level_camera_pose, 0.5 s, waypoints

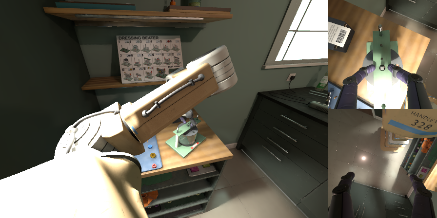R 306 141 -152, 0 100 0, -49 0 87, 126, tips 0 -74 146, 0 74 147. L 138 427 540, 28 92 26, 66 1 -75, 28, tips 0 20 146, 0 -24 147. Base. Head 61 31. Camera 567, 0 52 86, 100 0 0
R577535212500600500451500587126t500500500i500500500 L535607385528592526566501425028t500500500i500500500 B500500500 E500500

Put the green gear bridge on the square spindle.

L535607385528592526566501425038t500508500i500497500 E500499
